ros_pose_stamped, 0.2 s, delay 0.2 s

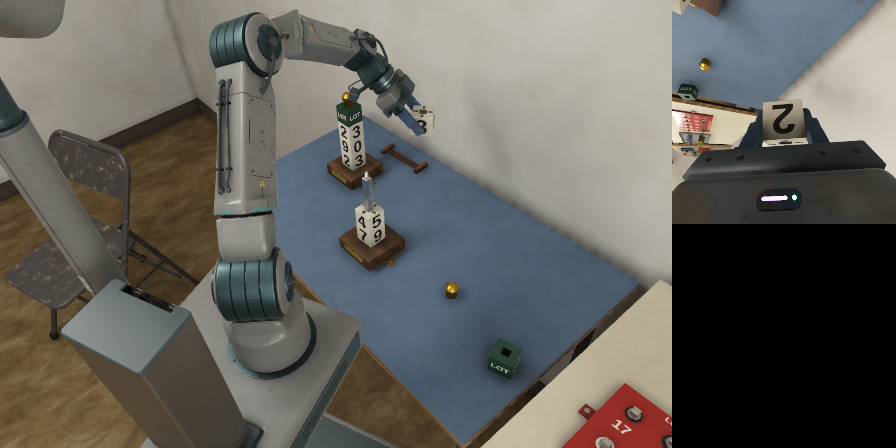R 652 -53 293, 15 -60 -79, 97 22 1, 49. Base. Camera -317 -431 985, 60 40 -69, 47 -88 -10
pose: {position: {x: 0.6523, y: -0.0529, z: 0.2926}, orientation: {x: 0.590, y: 0.738, z: -0.199, w: 0.260}}
gripper: {position: 0.0494}
base: {forward: 0.0000, left: 0.0000, turn_left: 0.000}

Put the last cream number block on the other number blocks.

pose: {position: {x: 0.5804, y: -0.0219, z: 0.2967}, orientation: {x: 0.695, y: 0.643, z: -0.233, w: 0.224}}
gripper: {position: 0.0394}
